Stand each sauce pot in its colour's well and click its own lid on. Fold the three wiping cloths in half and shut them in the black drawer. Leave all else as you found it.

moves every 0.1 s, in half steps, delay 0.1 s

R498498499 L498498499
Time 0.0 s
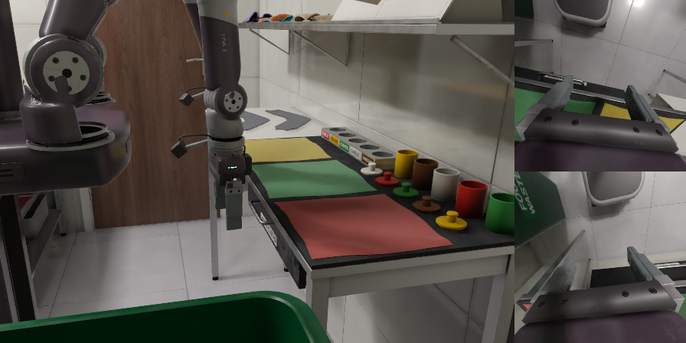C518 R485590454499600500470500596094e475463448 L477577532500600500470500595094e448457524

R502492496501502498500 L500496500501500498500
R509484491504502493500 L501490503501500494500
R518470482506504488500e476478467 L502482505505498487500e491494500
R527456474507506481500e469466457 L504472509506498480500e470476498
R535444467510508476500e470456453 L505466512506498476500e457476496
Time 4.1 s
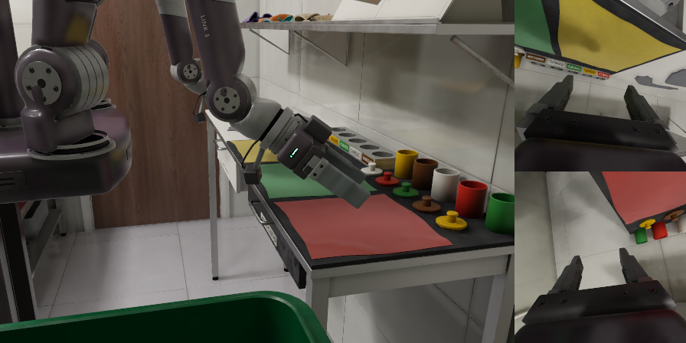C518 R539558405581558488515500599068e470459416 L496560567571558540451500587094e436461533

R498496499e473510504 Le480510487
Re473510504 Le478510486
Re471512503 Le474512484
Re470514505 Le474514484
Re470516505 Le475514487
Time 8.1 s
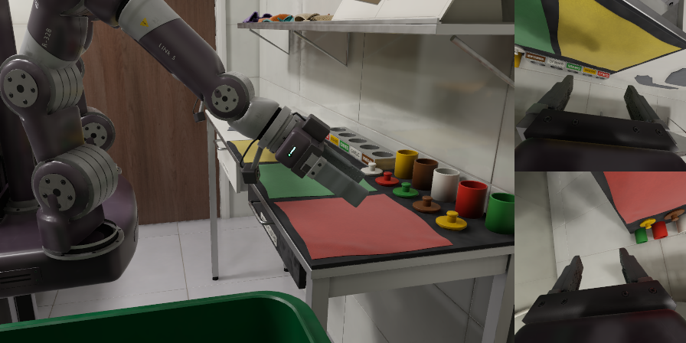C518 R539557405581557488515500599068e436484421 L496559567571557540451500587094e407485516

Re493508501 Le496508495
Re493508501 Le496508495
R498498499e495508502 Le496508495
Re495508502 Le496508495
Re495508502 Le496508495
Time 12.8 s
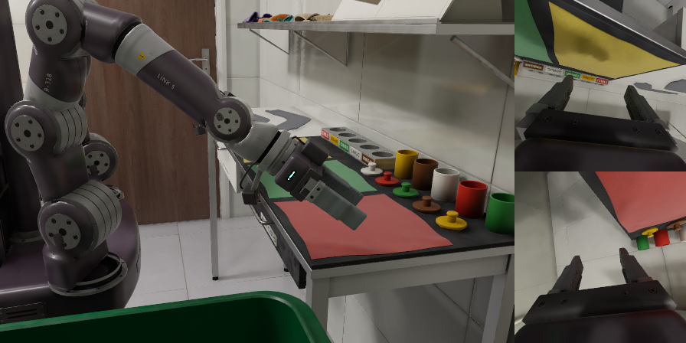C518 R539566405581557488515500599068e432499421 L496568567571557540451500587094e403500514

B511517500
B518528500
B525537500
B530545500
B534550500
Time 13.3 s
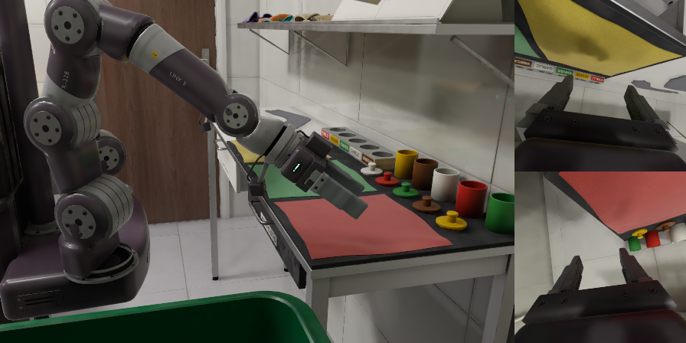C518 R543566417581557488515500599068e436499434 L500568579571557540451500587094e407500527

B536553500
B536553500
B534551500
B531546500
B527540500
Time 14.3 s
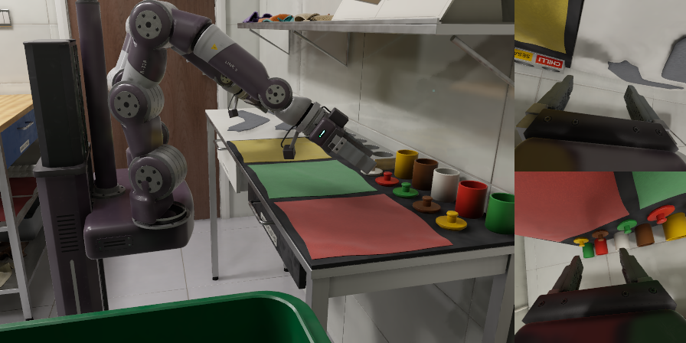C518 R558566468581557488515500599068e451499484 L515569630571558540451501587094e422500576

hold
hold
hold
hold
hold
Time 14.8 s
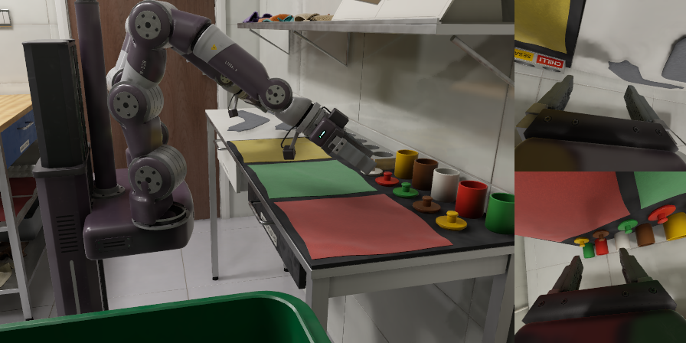C518 R558566467581557488515500599068e451499483 L515569629571557540451500587094e422500576

R511500497500500500497
R528502494
R548504491e550500490
R565504489e566500490 Le502498501
R575504485
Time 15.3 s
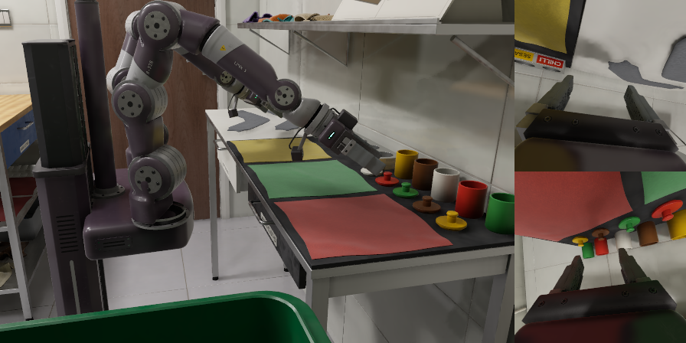C518 R564567466581558488515500599065e457499482 L515568629571557540451500587094e422500576

R582506482500502500497
R584506481
R583506483
R576504483
R565502484
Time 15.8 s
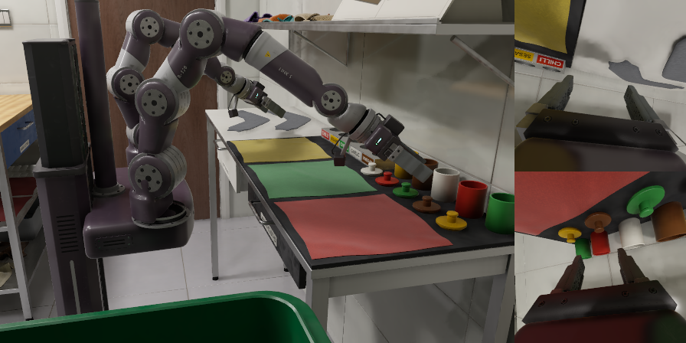C518 R586569462580558487516500599062e478503479 L515569629571557540451500587094e422500576

R548500487
R530500491
R513498496
R503496499
hold
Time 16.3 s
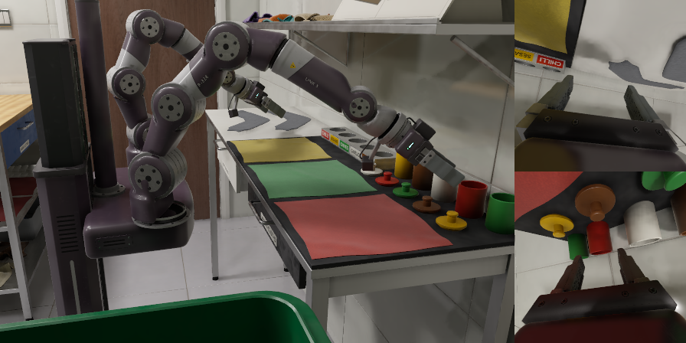C518 R598570459580558487516500599062e488508477 L515569629571557540451500587094e422500576

hold
R504502500
R513508498
R524516497
R531520496499500497500
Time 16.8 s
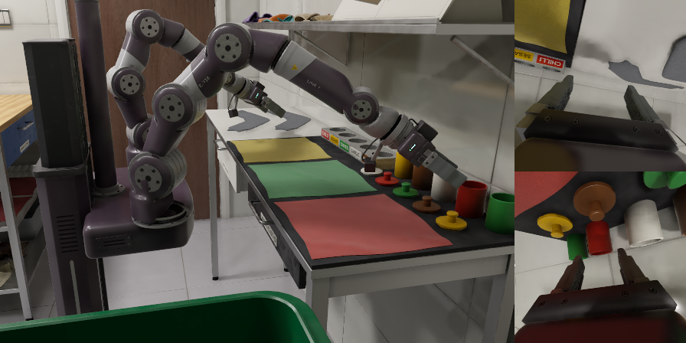C518 R599571459581558487516500599062e490509477 L515569629571557540451500587094e422500576

R534524495
R532522494
R524514497
R514508498
R504502500
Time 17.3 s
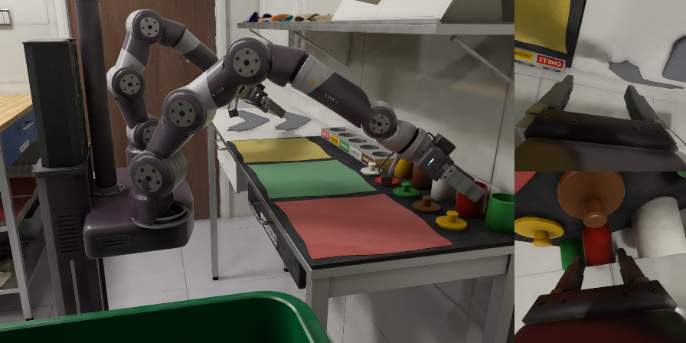C518 R608577458581557487516500599062e498515475 L515569629571557540451500587094e422500576

R500498500
hold
hold
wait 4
R498496499500500500494
hold
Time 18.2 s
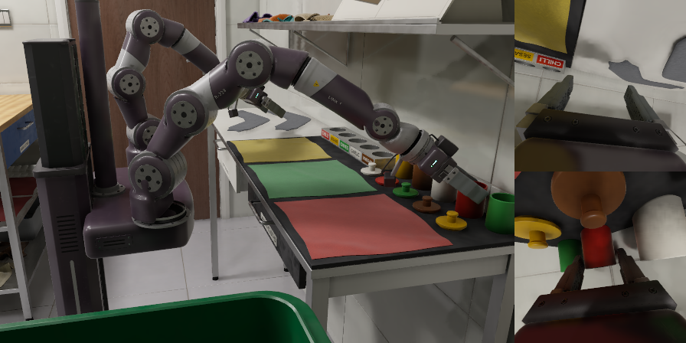C518 R609578458581557487516500599062e499516475 L515569629571557540451500587094e422500576

R497498501500500500494
R497498501
R497498501500500500494
hold
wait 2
R496488500
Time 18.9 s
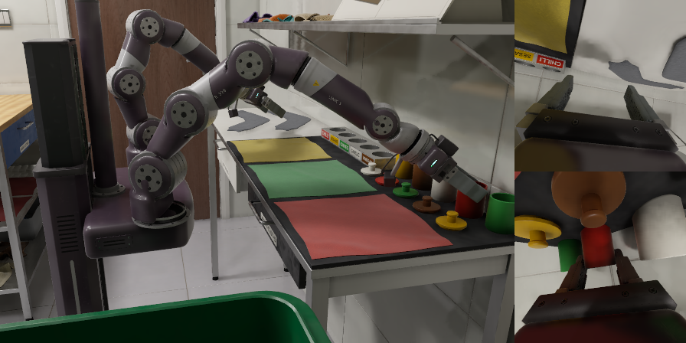C518 R609578458581557487516500599051e499516475 L515569629571557540451500587094e422500576

R493476501
R488462501
R479454505
R458460512
R435470520
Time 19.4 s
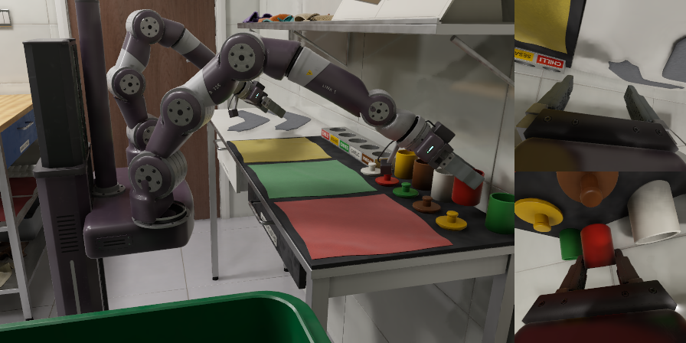C518 R606570459581557487516500599051e495513476 L515569629571557540451500587094e422500576

R421478526500498500500
R421482535502494501500
R437490555501490503500
R456496576501486503500
R468498587500482500500
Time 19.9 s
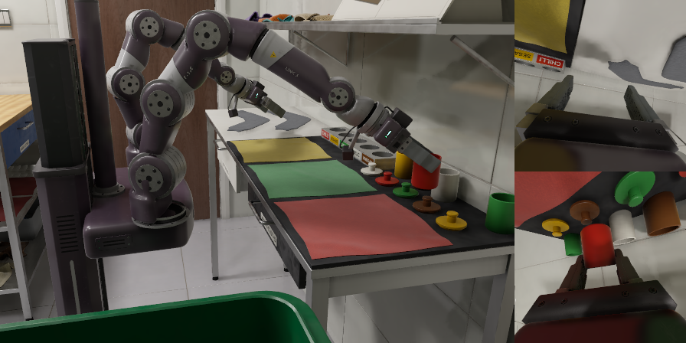C518 R588565469582557491511500599051e479503480 L515568629571557540451500587094e422500576

R472498592500482500500
R472498596502480501500
R472500596502480501500
R472500596500480500500e477502518
R472498596500478500500e480502517
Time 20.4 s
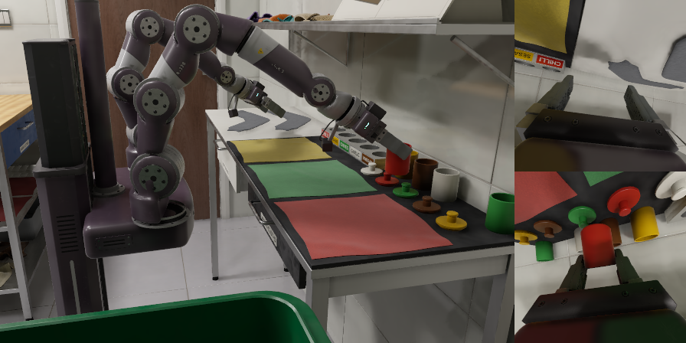C518 R580566492582557505494500600051e472500485 L515568629571557540451500587094e422500576

R470498597500478500500
R472496596501478498500
R475498600502478501500
R480498600502478501500
R484498600502478501500
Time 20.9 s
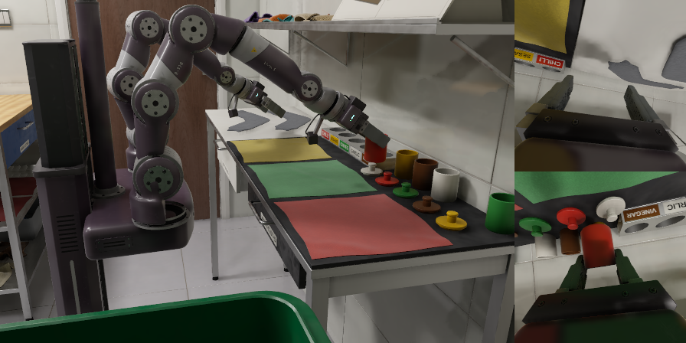C518 R574566516579558520476500597051e467500489 L515569629571557540451500587094e422500576

R487498599501480498500
R488498600501480498500
R488498600500480500500
R488498600500480500500
R487498599500482500500
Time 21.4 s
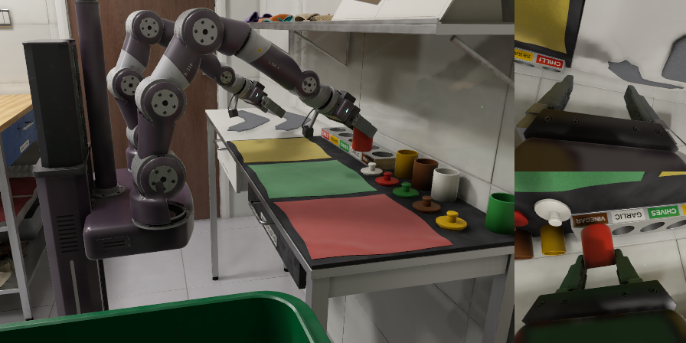C518 R571566540574558534459500591051e470502494 L515569629571557540451500587094e422500576

R487498599501482498500
R487498599501482498500
R488498597500482500500
R486498596502484501500
R487498595503484499500
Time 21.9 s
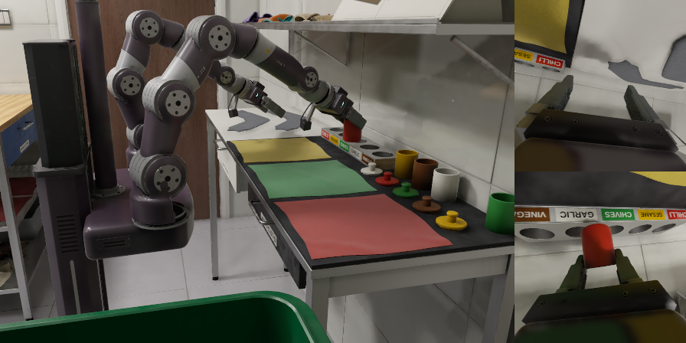C518 R569566565568558545445500583051e475505503 L515569630571557540451500587094e422500576

R489498596501484498500
R491500595500484500500
R492500593502486501500
R495500592503486499500
R495500592501488498500
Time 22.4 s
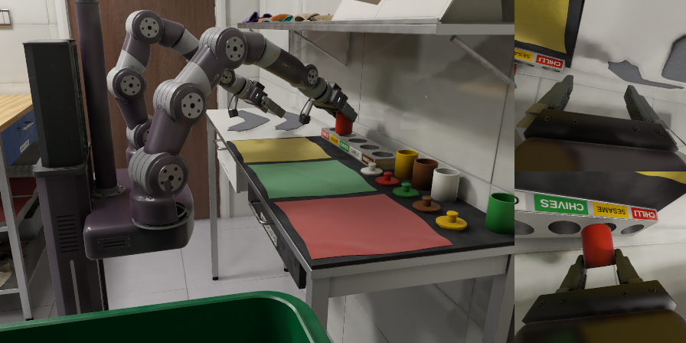C518 R567566590561558554434500575051e481511514 L515569630571557540451500587094e422500576

R497498589501488498500
R496500581503490499500
R496500568503492499500
R497498553501494498500
R498498538501494498500
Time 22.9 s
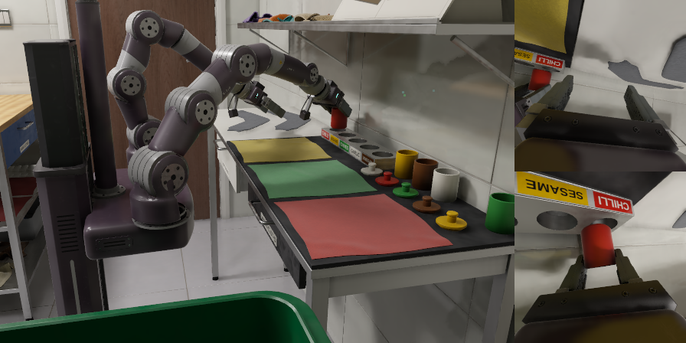C518 R567567611557558559428500569051e486521526 L515569630571557540451500587094e422500576

R499498524
R499498511502498501500
hold
hold
hold
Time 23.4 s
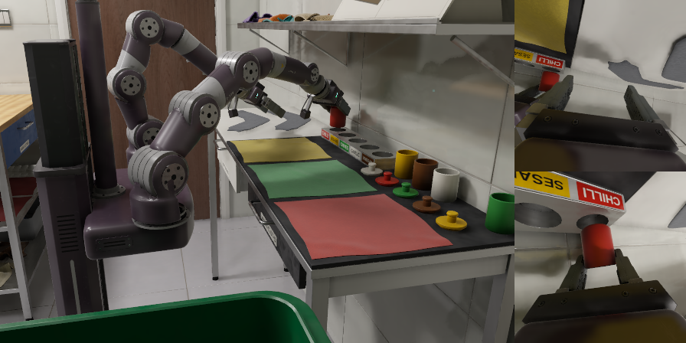C518 R567567616555557560426500568051e488525529 L515569630571557540451500587094e422500576

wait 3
R499498497
hold
hold
R497498496
R498500495
R499504493
R499506493
R498508495
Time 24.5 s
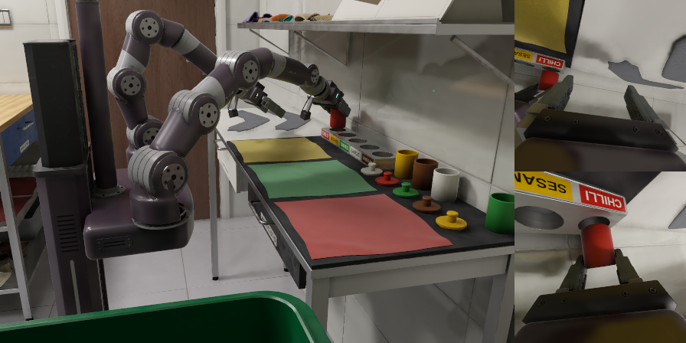C518 R567568615555557560426500568051e488525529 L515569630571557540451500587094e422500576

R500508496
R499508497
R499508497
R498508499
R499508497
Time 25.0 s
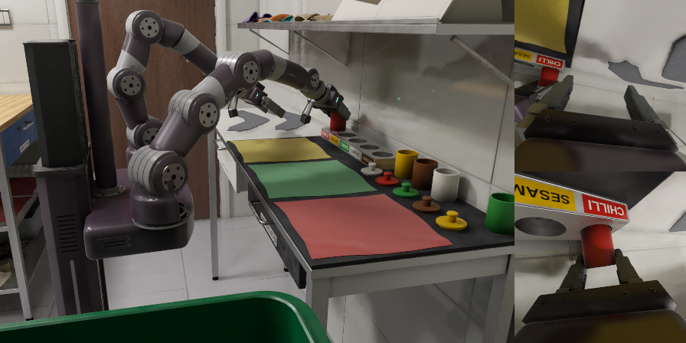C518 R567571614555557560426500568051e488525529 L515569630571557540451500587094e422500576

R497510496
R497510496
R498508499
R498508499
R499508497
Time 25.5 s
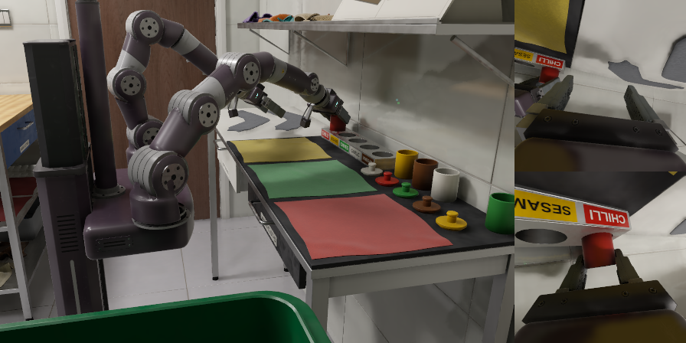C518 R567574614555557560426500568051e489526529 L515569630571557540451500587094e422500576

R499510497
R499508497
R498508499
R498506499
R499506497
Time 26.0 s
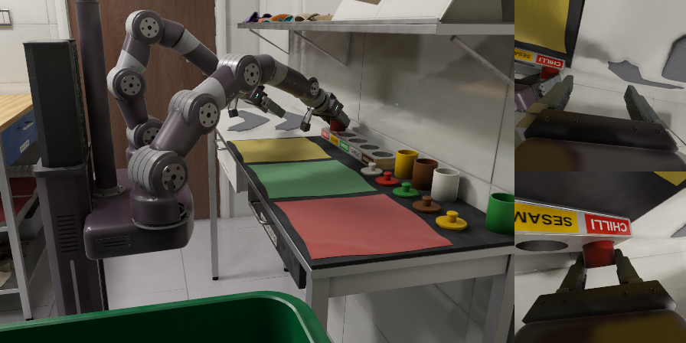C518 R567577615555557560426500568051e489526530 L515569630571557540451500587094e422500576

R499506497498500499500
R499498497500500500500
hold
hold
hold
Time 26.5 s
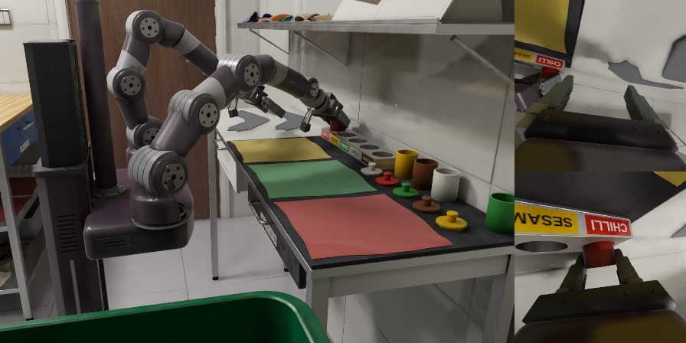C518 R567577614556557561426500568051e489526530 L515569630571557540451500587094e422500576

hold
hold
R499498497500500500510
R499498497498500499508
hold
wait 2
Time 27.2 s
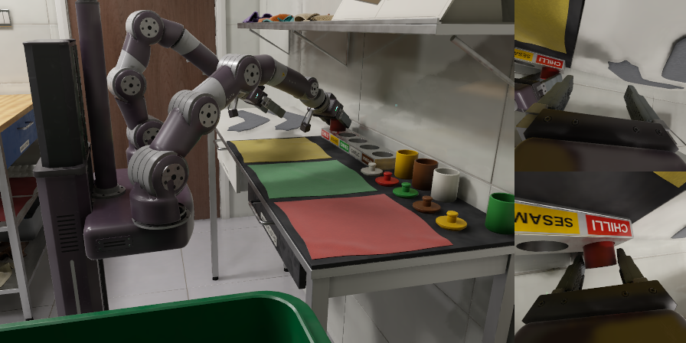C518 R567577614556557560426501568059e489526530 L515569630571557540451500587094e422500576

hold
R493490492
R485482485502500501500
R478472477
R474466468
R474460450500504500500
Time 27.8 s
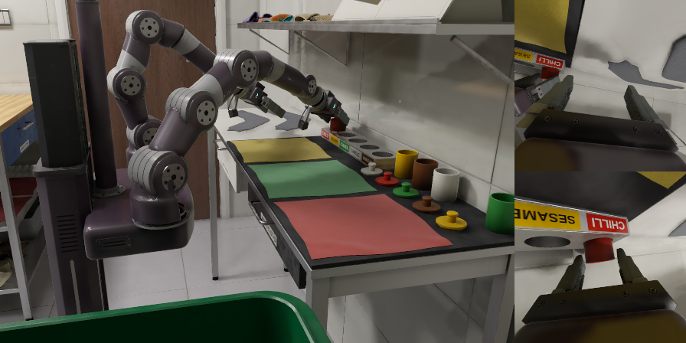C518 R564574612556557560426500568059e487523527 L515569630571557540451500587094e422500576

R481462433499506502500
R498476418499510502500
R514492408500514500500
R522498406500516500500
R525500405499516502500
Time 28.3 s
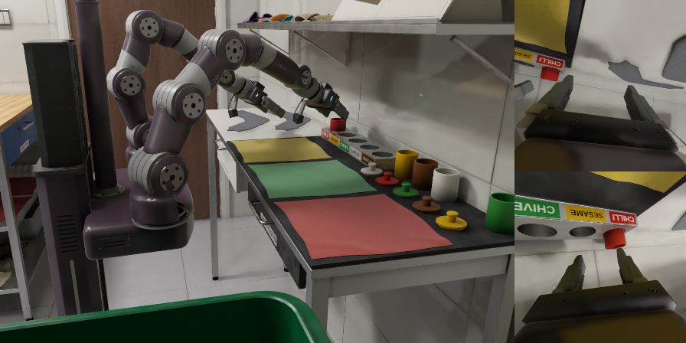C518 R562567594560557557431500573059e480511515 L515569629571557540451500587094e422500576

R524500402499516502500
R524500402500518500500
R524498402500518500500
R527500401500518500500
R527500401500518500500
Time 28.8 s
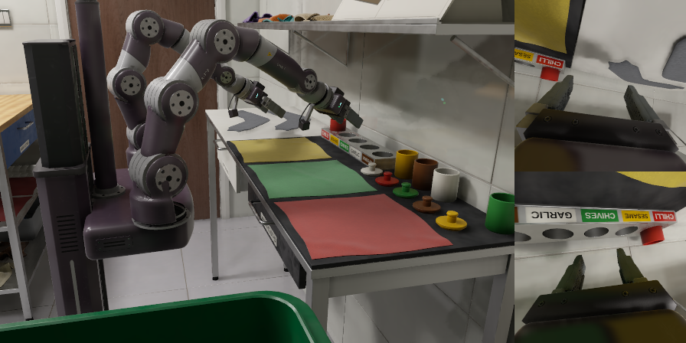C518 R568567569567557547443499582059e477507505 L515569629571557540451500587094e422500576

R525500400500520500500
R524500398497520501500
R526498398497520501500
R527500397500520500500
R527502397500522500500
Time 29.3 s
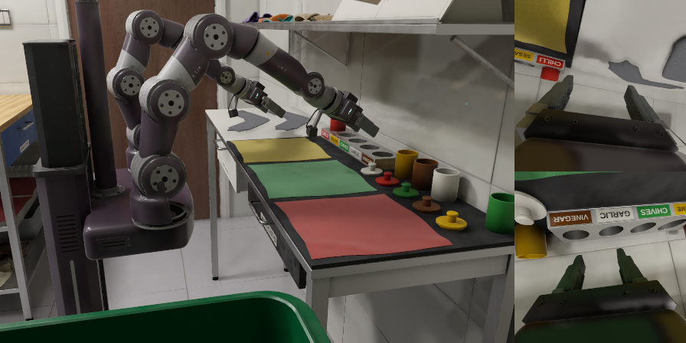C518 R575567544574557535458500591059e475504497 L515569629571557540451500587094e422500576

R526504403500520500500
R525508409500518500500
R523510422500516500500
R517510437500512500500
R512506455500508500500
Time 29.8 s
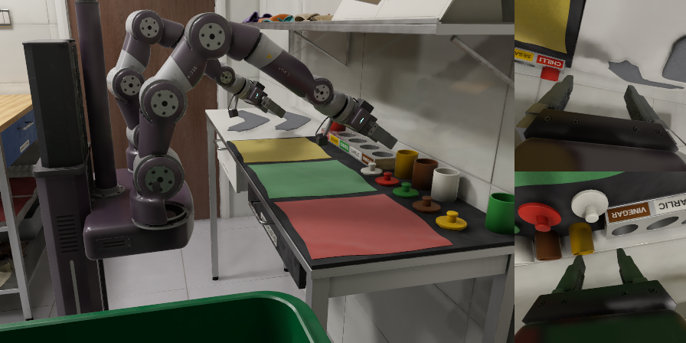C518 R581569522579557522474499596059e476504492 L515569629571557540451500587094e422500576

R508502468500506500500
R503500481
hold
hold
hold
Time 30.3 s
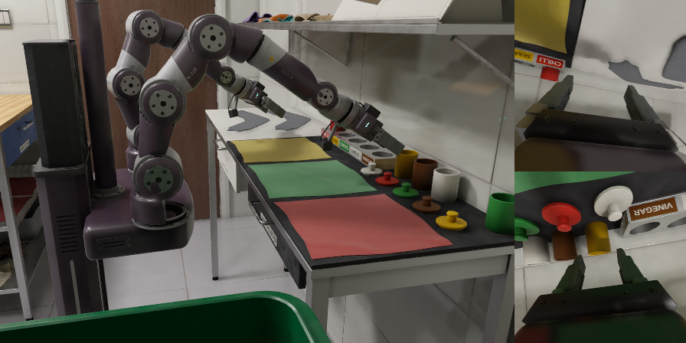C518 R583570515580557518478499598059e477505491 L515569629571557540451500587094e422500576

R507504499
R515510501
R525518504e525524504
R534522504e533528506
R538524504499500497500e538528509
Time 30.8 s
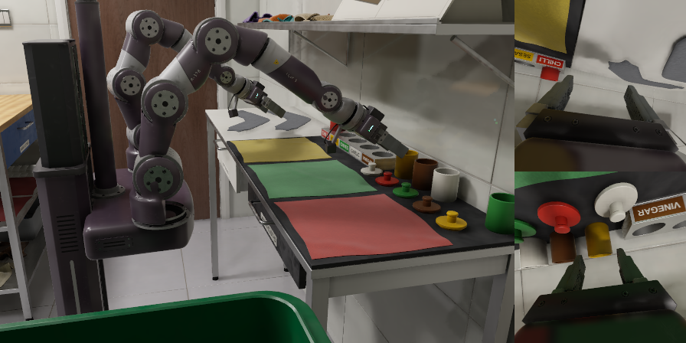C518 R586573515580558518479499598059e480507491 L515569629571557540451500587094e422500576

R536524505e537524508
R527516505e529520506
R516508504500500500500e518512505
R506502501e508506502
R500500500e504502502
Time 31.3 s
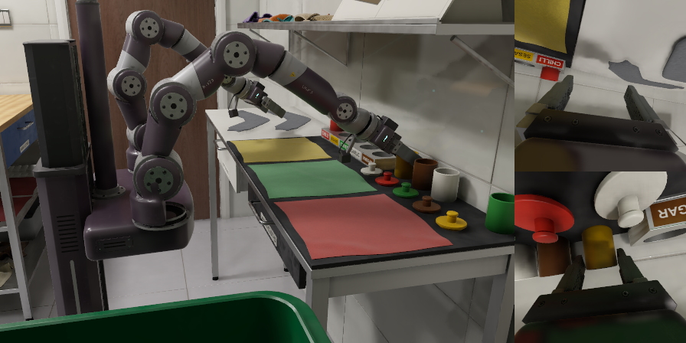C518 R595578517580557518479500598059e488513493 L515569629571557540451500587094e422500576

Re502502501
hold
hold
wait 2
R497496501
hold
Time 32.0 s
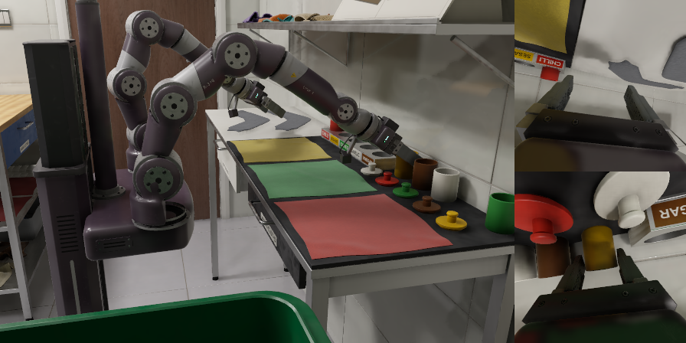C518 R595578517580557518478500598059e488513493 L515569629571557540451500587094e422500576

hold
hold
R498500499500500500494
hold
R498498499500500500494
hold
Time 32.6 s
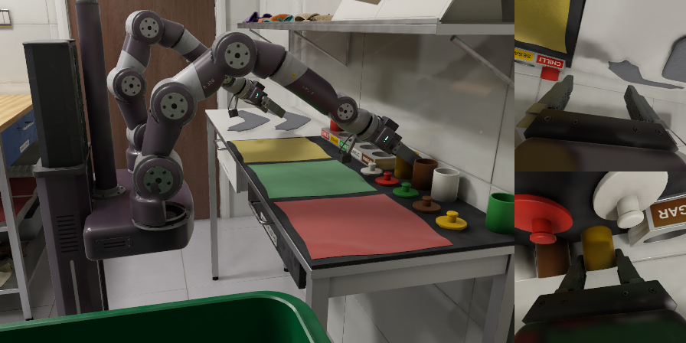C518 R595578517580557518478500598053e488513493 L515569629571557540451500587094e422500576

hold
hold
R498498499500500500494
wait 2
R498488499
R496476500e494484499
R493460501e489476499 Le504496502
R490452506500498500500
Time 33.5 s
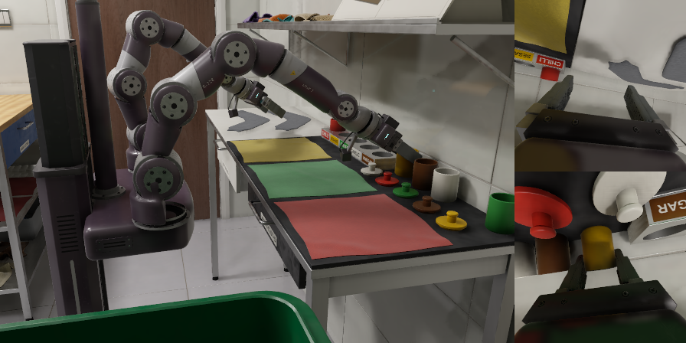C518 R595576517580557518478500598052e488512493 L515569629571558540451500587094e422500576

R483456529500494500500
R474462554500490500500
R467474571500486500500
R465484581500484500500
R466492586501482498500
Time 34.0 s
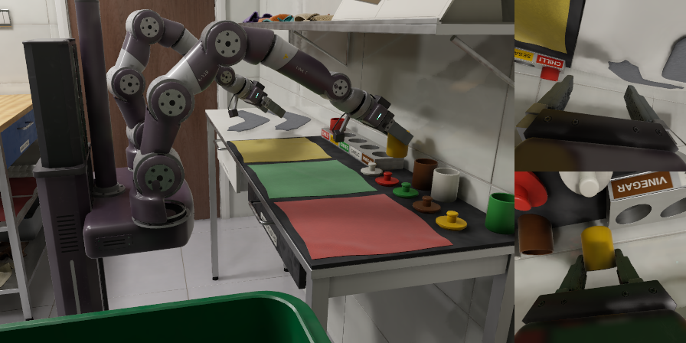C518 R590566527578558523472500596052e482507495 L515568629571557540451500587094e422500576

R469496590501482498500
R471498591500482500500
R473498590500482500500
R473498590500482500500
R472500589500482500500
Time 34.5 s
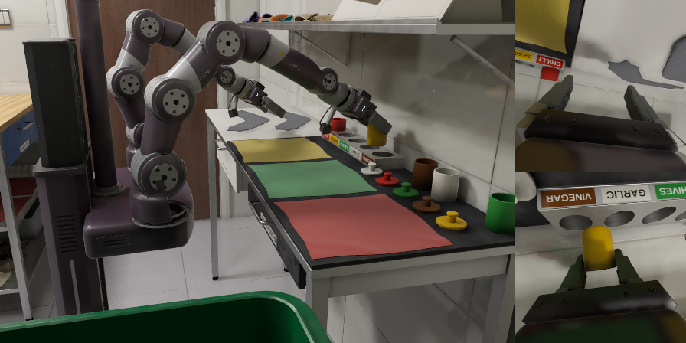C518 R583566550574557535457500590052e481508501 L515569629571557540451500587094e422500576

R472498589500482500500
R473498590503482499500
R475500591503484499500
R476502589500484500500
R479502584500486500500
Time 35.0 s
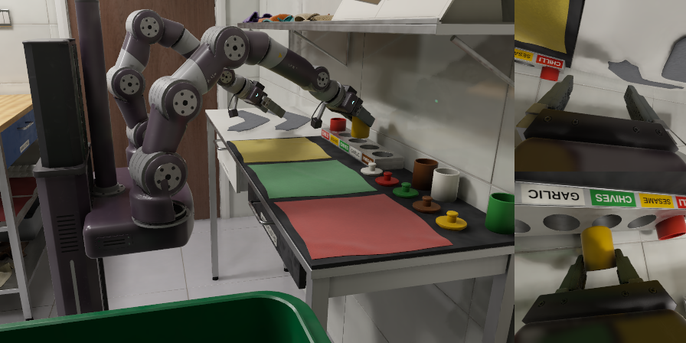C518 R576566574568557546443500582052e483511509 L515569629571557540451500587094e422500576

R483502577501486498500
R488500566503488499500
R490502554502492501500
R492500537500494500500
R493498521501496498500
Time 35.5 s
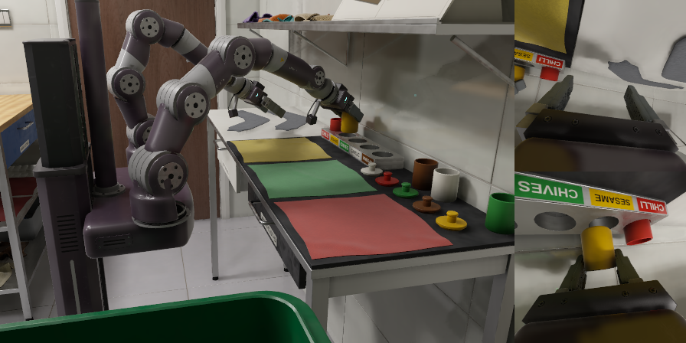C518 R572567593562558553435500576052e486516518 L515569630571557540451500587094e422500576

R495500509
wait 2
R499496497
hold
R499500497
R499504497
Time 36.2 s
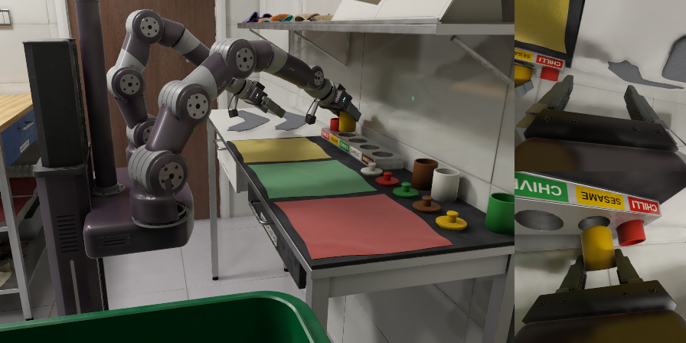C518 R572567596561557555433500575052e486517519 L515569629571557540451500587094e422500576

R499506497
R499508497
R499508497
R499508497
R499508497
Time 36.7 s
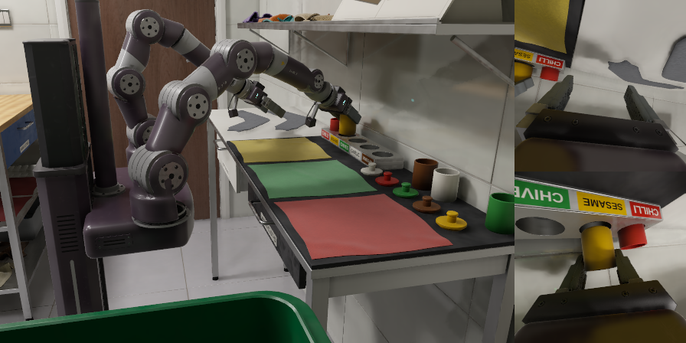C518 R572570596561557555433500575052e486518520 L515569629571557540451500587094e422500576

R498508499
R498508499
R498510499
R499510497
R499508497
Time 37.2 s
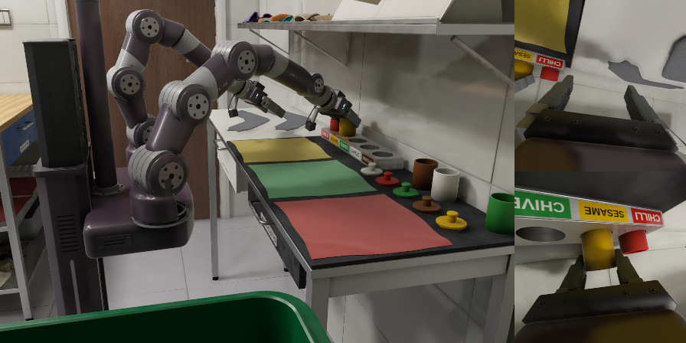C518 R572573596561557555434500575052e487518520 L515569629571557540451500587094e422500576

R498508499
R498508499
R498508499
R499508497
R499508497
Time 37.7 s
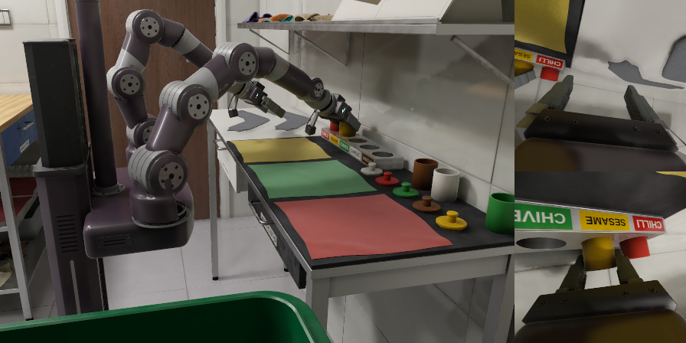C518 R572575596561557555434500575052e487519520 L515569630571557540451500587094e422500576

R498508499
R498506499
R498504499
hold
R499502497499500502500
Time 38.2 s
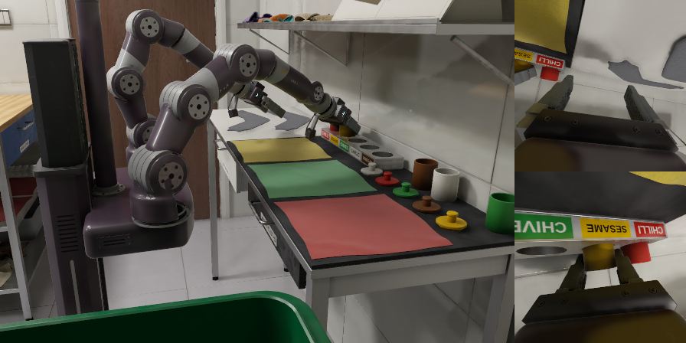C518 R572578596562557555434500575052e488520521 L515569629571557540451500587094e422500576

hold
R498498499500500500500
hold
hold
hold
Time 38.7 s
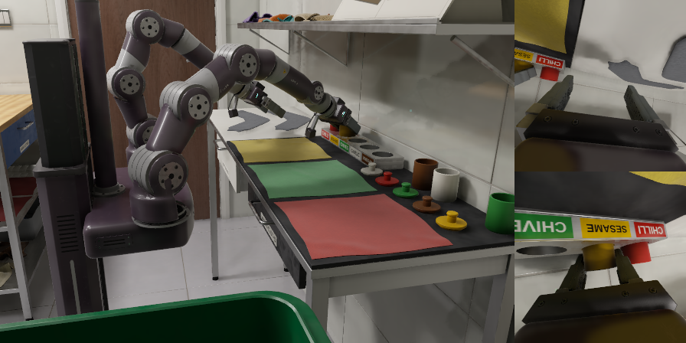C518 R572578596561557554433500575052e488520521 L515569629571557540451500587094e422500576

hold
hold
R499498497500500500510
R499498497500500500508
hold
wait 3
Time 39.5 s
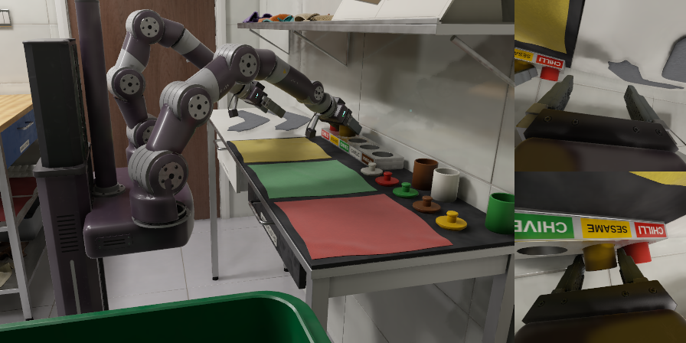C518 R572578596561557554433500575060e488520521 L515569629571557540451500587094e422500576

hold
R492490494
R484482487
R475472478
R471464469502500501500
R471460451501502503500
